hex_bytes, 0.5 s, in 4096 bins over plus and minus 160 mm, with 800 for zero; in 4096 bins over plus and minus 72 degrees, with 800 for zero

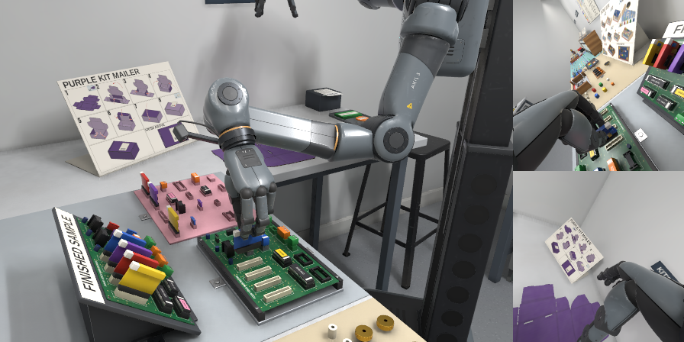R 63 104 1462, 0 100 0, -96 0 28, 96, tips 17 -13 122, 29 106 123, 6 107 125, -18 107 121. L -17 389 640, 1 100 -6, -47 6 88, 3, tips 17 -37 123, 24 -57 124, 6 -57 124, -14 -42 56. Base. Camera 1342, 0 41 91, 100 0 0

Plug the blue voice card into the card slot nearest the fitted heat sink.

8008008008008008000008008008008008008008008008008008008007F57F18A37FE80A7ECFFF800800800800800800800800800800800800800800800
